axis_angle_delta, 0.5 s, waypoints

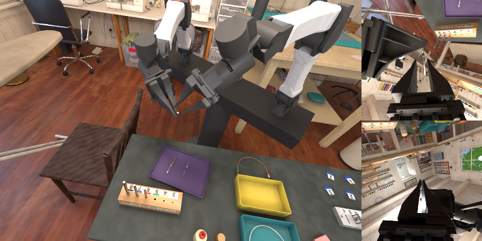R 557 102 213, 29 94 -16, -88 33 34, 4. L 565 122 253, 74 -31 -61, -5 86 -50, 24. Camera 821 329 547, -55 -43 -72, -69 72 9

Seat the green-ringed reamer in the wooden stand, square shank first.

right position: 0.6 0.1 -0.2; rotation: -0.11 -0.95 0.29 10.6; gripper: 0.0
left position: 1.4 0.6 0.4; rotation: -0.24 0.63 -0.74 7.7
